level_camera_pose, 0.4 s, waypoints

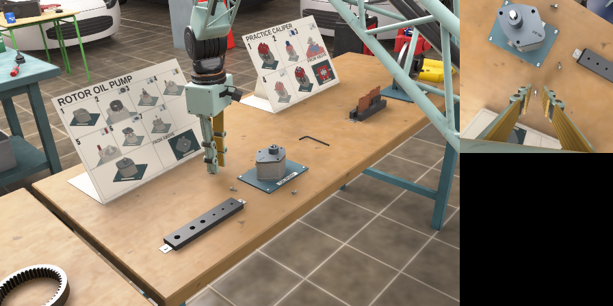R -75 599 1072, 0 100 0, -43 0 -90, 28. Base. Camera 644, -3 47 88, 100 6 0
R481650518500600500457500410028 B500500500

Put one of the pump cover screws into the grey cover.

R482655518500600500458500409028
